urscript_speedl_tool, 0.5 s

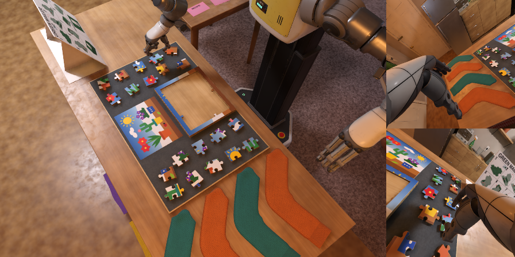R -161 974 950, 0 100 0, -91 -1 -42, 30, tips 15 19 122, 16 83 123, 6 47 80, -11 43 72. L 380 670 321, 0 100 0, 83 0 56, 104, tips 9 10 133, 25 -112 135, 7 -113 135, -11 -113 131. Base. Camera 1896, 0 87 49, 100 0 0

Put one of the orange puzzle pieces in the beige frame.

speedl(in_tool([0.063, -0.039, 0.071, 0.00, 0.00, -0.04]), a=5) # right
rq_move(182) # right
set_thumb([0.000, 0.000, 0.000]) # right
set_index([0.000, 0.000, 0.000]) # right
set_middle([0.000, 0.000, 0.000]) # right
set_ring([0.000, 0.000, 0.000]) # right
speedl(in_tool([0.000, 0.000, 0.000, 0.00, 0.00, 0.00]), a=5) # left
rq_move(0) # left
set_thumb([0.000, 0.000, 0.000]) # left
set_index([0.000, 0.000, 0.000]) # left
set_middle([0.000, 0.000, 0.000]) # left
set_ring([0.000, 0.000, 0.000]) # left
set_base([0.000, 0.000, 0.000])
